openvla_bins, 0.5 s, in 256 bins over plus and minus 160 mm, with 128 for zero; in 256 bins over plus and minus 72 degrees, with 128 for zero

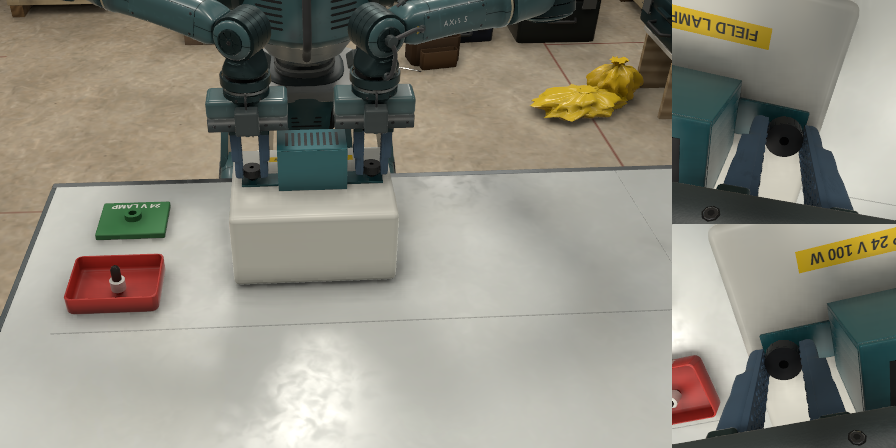R -123 -82 1197, 0 81 58, 100 -4 5, 25. L 52 -88 1206, -1 81 59, 100 -3 5, 25. Base. Camera 790, 0 -81 -59

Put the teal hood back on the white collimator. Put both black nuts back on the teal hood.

128 128 127 128 195 177 39 128 128 128 127 195 177 39 128 128 128
